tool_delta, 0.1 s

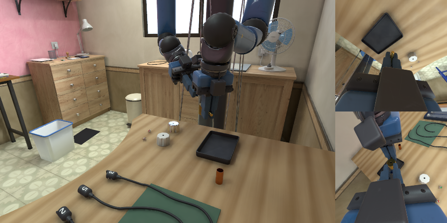R 87 177 600, 35 54 -77, -94 14 -32, 13. L 112 224 532, -3 99 15, -98 0 -20, 8. Camera 348, -1 38 93, 100 2 0

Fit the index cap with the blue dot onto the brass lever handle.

R511496522501511479498 L500500500500500500492
